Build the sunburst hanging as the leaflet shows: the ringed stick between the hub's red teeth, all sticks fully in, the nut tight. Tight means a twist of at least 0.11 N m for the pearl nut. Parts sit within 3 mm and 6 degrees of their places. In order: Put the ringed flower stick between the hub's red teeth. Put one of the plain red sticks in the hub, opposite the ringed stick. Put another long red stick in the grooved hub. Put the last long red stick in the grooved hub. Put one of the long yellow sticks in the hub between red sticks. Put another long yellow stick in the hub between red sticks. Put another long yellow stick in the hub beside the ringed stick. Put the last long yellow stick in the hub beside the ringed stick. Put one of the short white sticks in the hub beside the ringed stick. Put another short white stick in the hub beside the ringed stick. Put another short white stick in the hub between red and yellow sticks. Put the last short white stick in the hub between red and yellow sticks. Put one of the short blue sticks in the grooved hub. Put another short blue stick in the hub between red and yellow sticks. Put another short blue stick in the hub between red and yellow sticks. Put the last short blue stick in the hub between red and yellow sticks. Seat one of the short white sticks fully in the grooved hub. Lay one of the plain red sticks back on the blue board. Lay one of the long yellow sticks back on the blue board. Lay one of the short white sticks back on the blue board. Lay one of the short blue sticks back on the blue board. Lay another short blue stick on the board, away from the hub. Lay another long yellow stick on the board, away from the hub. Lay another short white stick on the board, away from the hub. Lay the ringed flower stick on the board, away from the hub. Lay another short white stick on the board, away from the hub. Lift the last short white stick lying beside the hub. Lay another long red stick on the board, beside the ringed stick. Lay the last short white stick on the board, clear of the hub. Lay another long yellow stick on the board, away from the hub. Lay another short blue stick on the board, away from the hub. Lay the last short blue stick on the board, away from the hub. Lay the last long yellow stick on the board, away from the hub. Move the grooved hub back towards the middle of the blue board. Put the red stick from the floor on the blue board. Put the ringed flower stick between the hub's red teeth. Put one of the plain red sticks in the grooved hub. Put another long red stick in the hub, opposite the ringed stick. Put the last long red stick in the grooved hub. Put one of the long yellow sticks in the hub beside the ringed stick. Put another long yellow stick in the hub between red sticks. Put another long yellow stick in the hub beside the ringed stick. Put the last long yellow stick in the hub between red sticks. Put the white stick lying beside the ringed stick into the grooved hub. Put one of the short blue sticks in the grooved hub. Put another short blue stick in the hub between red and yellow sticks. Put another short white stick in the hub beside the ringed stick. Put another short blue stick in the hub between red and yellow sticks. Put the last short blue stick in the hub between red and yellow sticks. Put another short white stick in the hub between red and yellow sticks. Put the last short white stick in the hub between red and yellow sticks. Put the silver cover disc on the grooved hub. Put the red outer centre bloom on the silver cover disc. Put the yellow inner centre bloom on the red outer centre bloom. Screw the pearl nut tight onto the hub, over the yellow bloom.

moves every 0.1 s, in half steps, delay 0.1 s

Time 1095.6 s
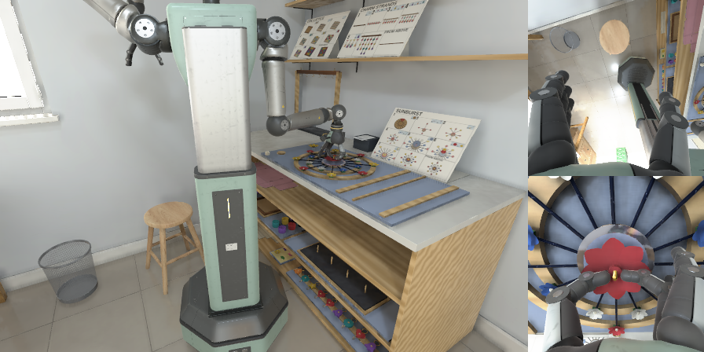C522 R589615586500600500446500584013t500483629i523583643m500514631r477583643e515563542 L356498611500600500598500519126t500576645i523426647m500426647r477426647e327424543

R501456504t500496500i500508495m500505500r500508495
R498468522i500514492r500513492
R494488542i500516490r500513491
R490498570501502502500i500512492m500502500r500512491
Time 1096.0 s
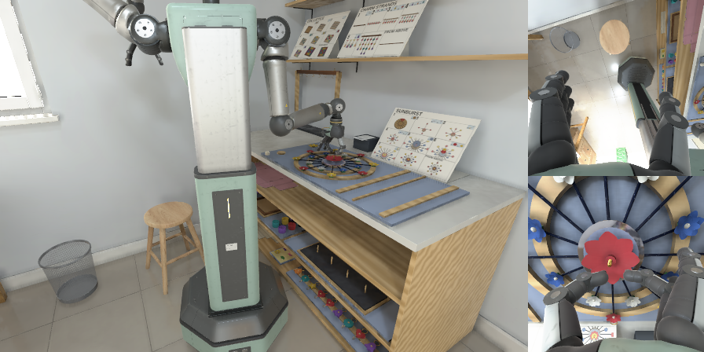C522 R588609591501600500446500584021t500480629i523595635m500519631r477593637e519562539 L356498611500600501598500519126t500576645i523426647m500426647r477426647e327424543

R487500594i500506495r500509493
R484500612500502500500i500504497
R480500617500502500500i500503497e543496559
R480500617502502501500r500501499e538494570
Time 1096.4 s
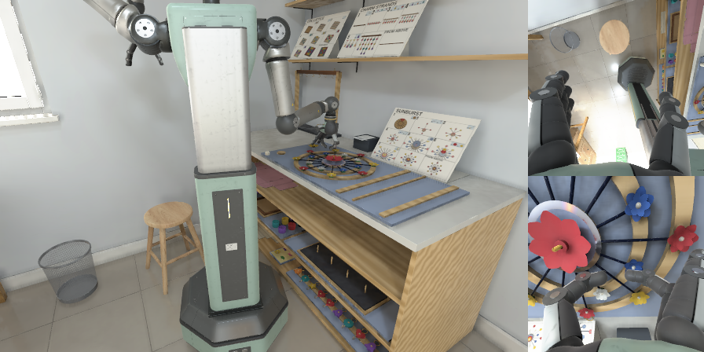C522 R584609615500600499448501585023t500479629i523601631m500519631r477602630e528562550 L356498611500600500598500519126t500576645i523426647m500426647r477426647e327424543

R481500620502502501500
R481500622502502501500
R480500619502502501500r500502498
R480506617502502499500
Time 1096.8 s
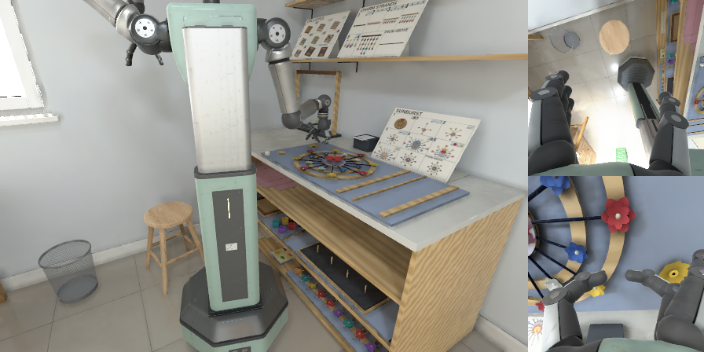C522 R580610644500600499449500586023t500479629i523602629m500520631r477601631e533560569 L356498611500600500598500519126t500576645i523426647m500426647r477426647e327424543

R481516613502502499500
R483522593502502501500
R487526573
R491524545
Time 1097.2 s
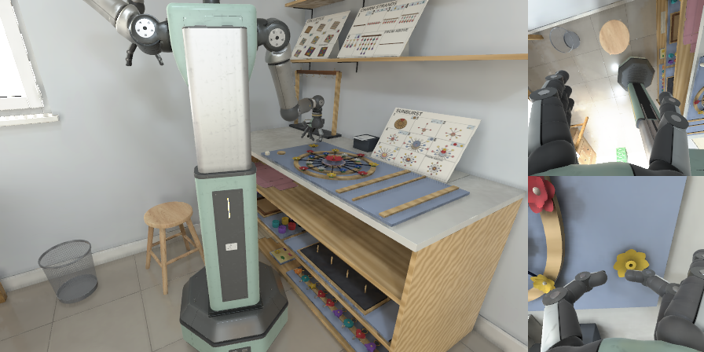C522 R577614663500600499451500587023t500479629i523602629m500520631r477601631e531554588 L356498611500600500598500519126t500576645i523426647m500426647r477426647e327424543

R495516524
R498506508
hold
hold
